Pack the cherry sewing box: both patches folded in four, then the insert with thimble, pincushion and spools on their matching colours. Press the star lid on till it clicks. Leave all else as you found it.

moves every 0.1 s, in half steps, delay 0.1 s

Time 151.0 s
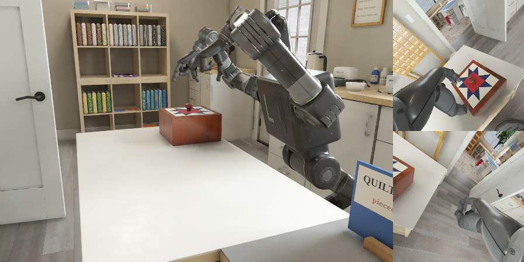C515 R492536617500600500402500480000t533578594i529610621m506540564r490537559l478538555e553538668 L514527532501600506600499507060t515491624i524416625m507416625r490460566l479461560e541493452

Rt499484516i498499501m500498511r500498504l500499501
Rt494457530i495498502m499510541r500496524l502496514
Rt489432528i494496503m499541557r498526556l500505540
Rt486430513i495496502m498565545r497562556l496540551
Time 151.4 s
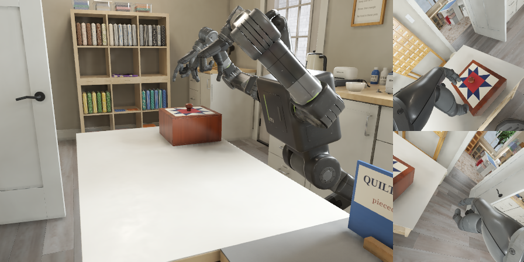C515 R492536617500600500402500480010t530551619i525609623m506541593r490532576l479534564e553538668 L514527532501600506600499507060t515491624i524416625m507416625r490460566l479461560e541493452

Rt488450499m499554519r498564534l491571530
Rm500528502r500540507l495555507
Rm500510499r500517498l497525495
Rr500510498l500508496
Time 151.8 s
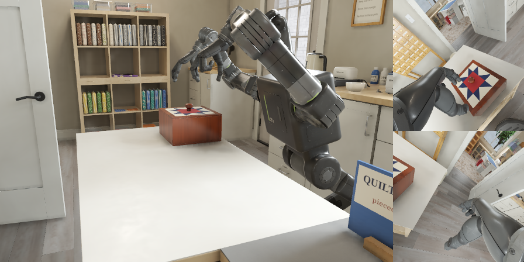C515 R492536617500600500402500480096t517491624i521605624m504602626r488597624l472595607e553538668 L514527532501600506600499507060t515491624i524416625m507416625r490460566l479461560e541493452

hold
Rt499499500l500504498
hold
hold
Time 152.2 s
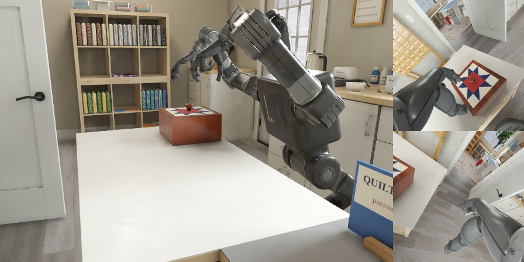C515 R492536617500600500402500480096t515488623i521605624m504606625r488607622l472604602e553538668 L514527532501600506600499507060t515491624i524416625m507416625r490460566l479461560e541493452

hold
hold
hold
hold
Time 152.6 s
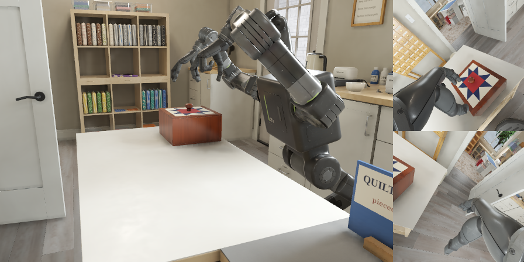C515 R492536617500600500402500480096t515488623i521605624m504606625r488607622l472604602e553538668 L514527532501600506600499507060t515491624i524416625m507416625r490460566l479461560e541493452

hold
hold
hold
hold
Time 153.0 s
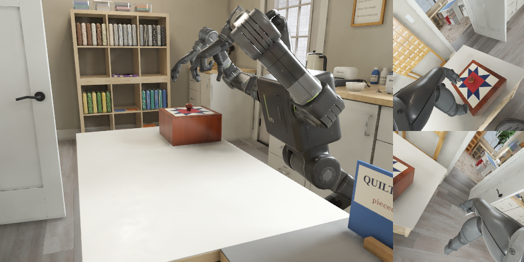C515 R492536617500600500402500480096t515488623i521605624m504606625r488607622l472604602e553538668 L514527532501600506600499507060t515491624i524416625m507416625r490460566l479461560e541493452

done
